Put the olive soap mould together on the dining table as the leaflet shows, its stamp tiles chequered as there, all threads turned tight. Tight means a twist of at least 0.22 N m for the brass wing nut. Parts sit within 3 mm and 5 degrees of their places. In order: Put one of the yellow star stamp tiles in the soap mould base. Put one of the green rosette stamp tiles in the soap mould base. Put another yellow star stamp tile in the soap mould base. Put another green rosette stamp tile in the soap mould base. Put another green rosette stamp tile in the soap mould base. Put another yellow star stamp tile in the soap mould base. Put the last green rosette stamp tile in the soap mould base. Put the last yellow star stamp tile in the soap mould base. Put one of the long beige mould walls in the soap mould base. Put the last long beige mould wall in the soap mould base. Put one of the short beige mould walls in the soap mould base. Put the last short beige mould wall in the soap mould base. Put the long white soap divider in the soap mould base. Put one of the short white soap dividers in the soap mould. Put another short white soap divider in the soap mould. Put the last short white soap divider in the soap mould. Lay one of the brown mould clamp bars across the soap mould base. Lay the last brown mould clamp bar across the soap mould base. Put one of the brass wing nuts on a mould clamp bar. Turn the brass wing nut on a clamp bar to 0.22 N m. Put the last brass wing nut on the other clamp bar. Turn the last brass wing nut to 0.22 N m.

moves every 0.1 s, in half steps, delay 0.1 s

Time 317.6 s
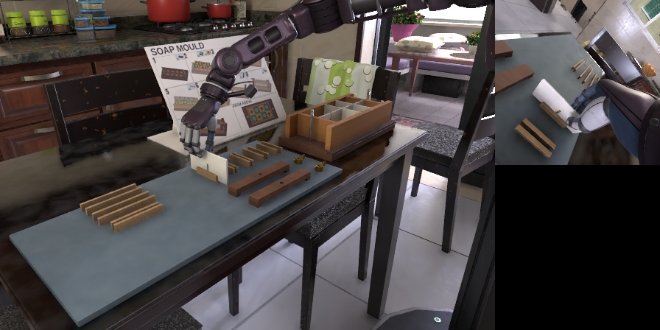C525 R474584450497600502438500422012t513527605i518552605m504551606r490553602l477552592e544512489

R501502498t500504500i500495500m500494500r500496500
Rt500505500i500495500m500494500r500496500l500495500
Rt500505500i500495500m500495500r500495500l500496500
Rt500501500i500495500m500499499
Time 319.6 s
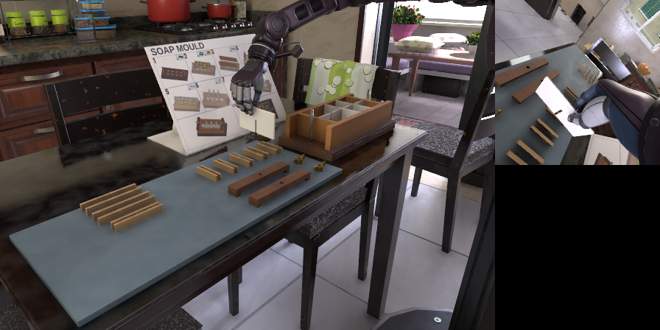C525 R505564474500600499438499422000t513532605i517545605m503543605r489540602l477540592e576499518

R582450562496496493500e594488531
R582450560496494493500e592494523
R584460561494494493500e591498520
R589476562494494493500e591498513
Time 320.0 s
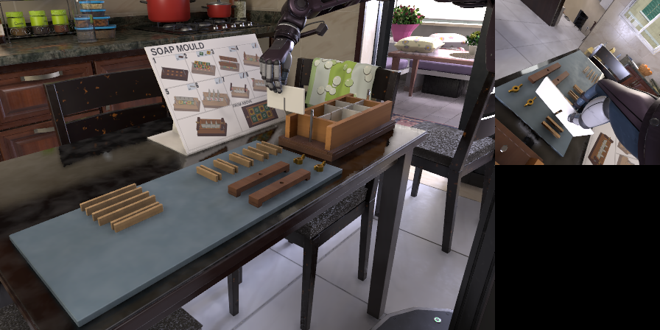C525 R523555488504600496440499420000t513532605i517545605m503543605r489540602l477540592e596497524

R591494563496496495500e590500508
R591506563497498497500e588502502
R591516563497498497500
R588520560
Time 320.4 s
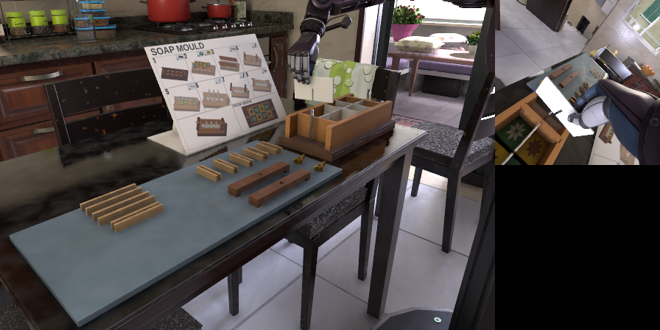C525 R542556502506600493442498419000t513532605i517545605m503543605r489540602l477540592e615497525

R570522547
R547522532
R523522516t499508498i500496499m500498500r501498499
R507520504
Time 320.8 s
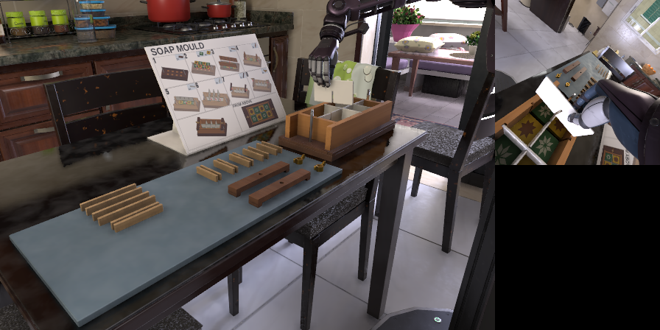C525 R554560510507600493442498419000t513532605i517546606m503543606r489540602l477540592e624498523

R499514498
R499508496t499508497i500495498r500499500
hold
hold
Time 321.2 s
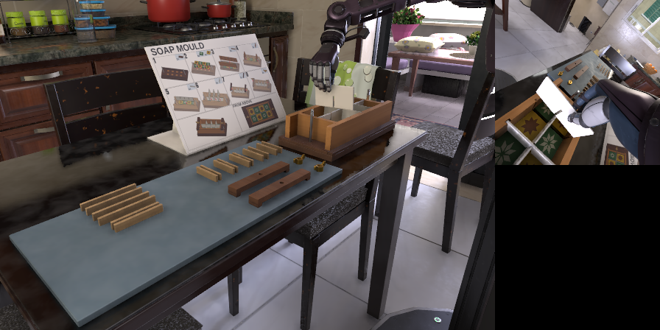C525 R554563510507600493442499419000t513532605i518546606m503543606r490540603l477540592e624498523

R498500499
hold
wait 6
R497500497
hold
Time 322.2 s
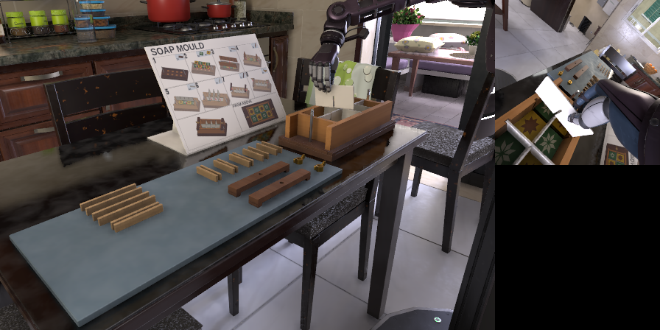C525 R554563510507600493442499419000t513532605i518546606m503543606r489540603l477540592e623498523

R497500497
hold
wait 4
R499502496500498500500
R499504496501496502500
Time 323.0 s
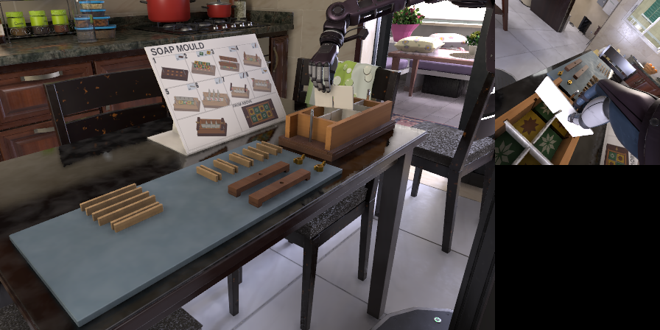C525 R553563510507600493442499418000t513532605i518546606m503543606r489540603l477540592e623499524

R499504498501496504500
R499504498501496504500
R499508498
R499510498
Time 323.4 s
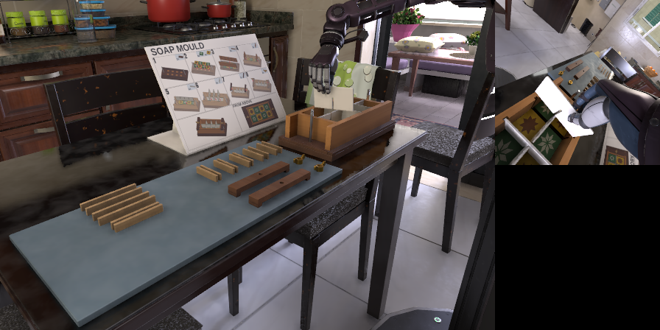C525 R553564509505600494444498417000t513532605i518546606m503543606r489540603l477540592e623499523

R496506499500498500500
R494502500
R494500500500496500500
R494500500500494500500
